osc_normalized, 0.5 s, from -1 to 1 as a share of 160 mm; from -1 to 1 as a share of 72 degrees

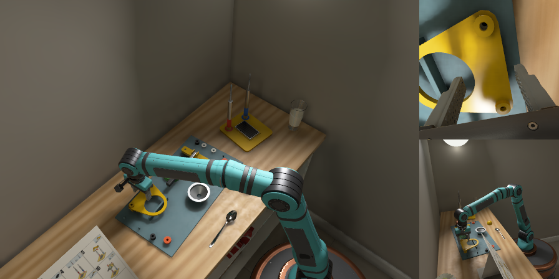R 628 517 64, 0 0 -100, 89 45 0, 62. Base. Camera -181 640 1347, 56 -31 -77, -49 -87 0

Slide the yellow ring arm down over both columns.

[-0.001, -0.004, -0.071, 0.000, 0.000, 0.000, -0.13, 0.000, 0.000, 0.000]
